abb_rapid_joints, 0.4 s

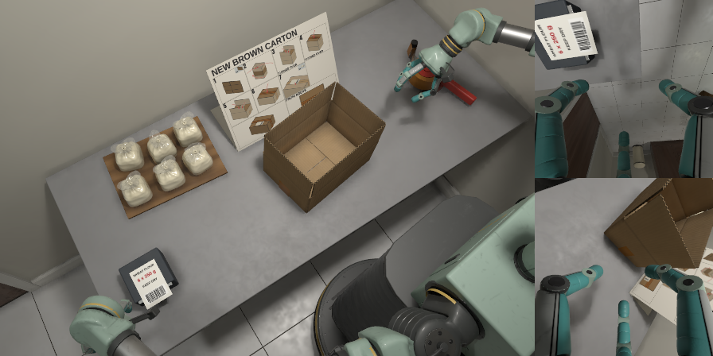R joints 93 65 -104 85 -69 73 146, 518 -320 211, 11 63 -77, 92 22 32, 66, tips 0 -41 147, 36 21 147, -35 20 146. L joints 109 73 -121 60 -114 93 154, 439 694 204, 3 13 -99, -96 -27 -7, 108, tips 0 62 147, 54 -31 147, -54 -31 147. Torso joints 419. Base. Camera 185 461 1252, 32 -25 -92, -62 -79 0
T_ROB_R: MoveAbsJ [92.9,65.0,-103.9,85.3,-69.4,73.3,146.2], vmax, fine, tool0;
T_ROB_R: g_MoveTo 66.3;
T_ROB_R: Set_thumb [0.0,-41.3,146.6];
T_ROB_R: Set_index [35.9,20.9,146.5];
T_ROB_R: Set_middle [-35.3,20.2,146.3];
T_ROB_L: MoveAbsJ [109.1,73.0,-120.7,59.6,-113.9,93.4,153.9], vmax, fine, tool0;
T_ROB_L: g_MoveTo 108.5;
T_ROB_L: Set_thumb [0.0,62.3,147.1];
T_ROB_L: Set_index [53.7,-30.9,146.7];
T_ROB_L: Set_middle [-54.3,-31.0,146.9];
Set_torso [419.0];
Set_base [0.0,0.0,0.0];

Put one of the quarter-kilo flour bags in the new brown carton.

T_ROB_R: MoveAbsJ [92.9,65.4,-103.9,85.6,-69.4,73.3,146.0], vmax, fine, tool0;
T_ROB_R: g_MoveTo 66.7;
T_ROB_R: Set_thumb [0.0,-41.0,146.7];
T_ROB_R: Set_index [36.2,20.5,146.4];
T_ROB_R: Set_middle [-35.4,20.3,146.2];
T_ROB_L: MoveAbsJ [109.7,73.5,-120.8,60.7,-114.5,93.7,154.4], vmax, fine, tool0;
T_ROB_L: g_MoveTo 108.9;
T_ROB_L: Set_thumb [0.0,62.4,147.1];
T_ROB_L: Set_index [53.9,-30.8,146.5];
T_ROB_L: Set_middle [-54.6,-31.1,146.9];
Set_base [16.2,46.1,-9.5];
